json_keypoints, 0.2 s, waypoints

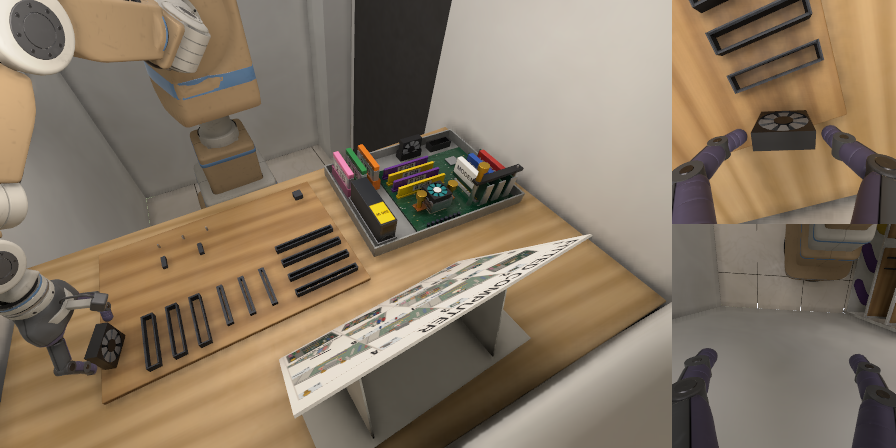R 404 -243 380, 0 0 -100, 0 100 0, 126, tips 0 -74 146, 0 74 147. L 340 631 69, 0 0 -100, 31 95 0, 73, tips 0 45 146, 0 -45 146. Base. Camera 55 1002 602, -27 -59 -76, -89 45 -3
{"right": {"points": [404.6, -242.6, 500.3, 404.3, -315.8, 380.3, 404.3, -169.7, 380.2], "thumb": [0.0, -74.4, 146.1], "index": [0.0, 73.7, 146.7]}, "left": {"points": [340.2, 631.4, 188.5, 354.4, 675.6, 68.4, 325.0, 586.9, 68.7], "thumb": [0.0, 45.5, 146.0], "index": [0.0, -44.5, 146.5]}, "base": [0.0, 0.0, 0.000]}

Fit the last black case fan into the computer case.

{"right": {"points": [404.8, -242.7, 500.1, 404.6, -315.8, 380.1, 404.6, -169.7, 380.1]}, "left": {"points": [340.7, 631.7, 188.7, 354.7, 675.1, 68.5, 325.8, 587.9, 68.8], "thumb": [0.0, 43.1, 146.0], "index": [0.0, -42.2, 146.5]}}
